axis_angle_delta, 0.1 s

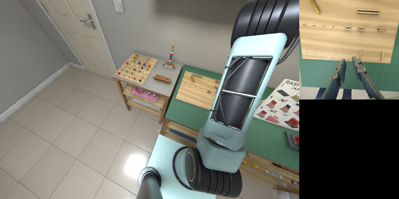R 538 -120 172, 0 0 -100, 32 -95 0, 22. Base. Camera -18 163 720, 48 21 -85, 40 -91 0

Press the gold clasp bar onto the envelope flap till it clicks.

position: 0.8 0.6 -0.3; rotation: 0.29 -0.65 0.71 0.7
base: 0.0 0.0 0.0
